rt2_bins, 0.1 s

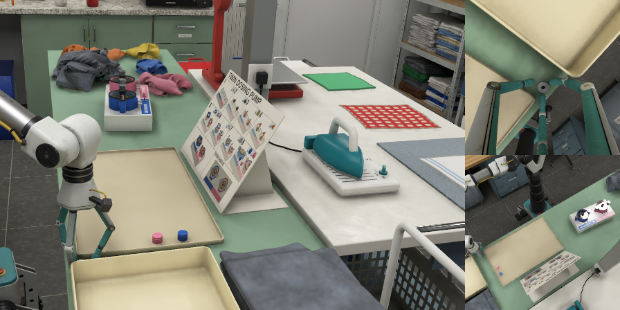R 228 -778 16, -1 0 -100, -100 3 1, 36, tips 0 -25 199, 21 12 199, -21 12 200. Base. Camera 24 -1851 752, 42 82 -40, 90 -43 7

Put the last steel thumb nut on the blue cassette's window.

0 128 128 128 128 128 128 204 128 129 128 125 127 128 130 127 128 128 128 128
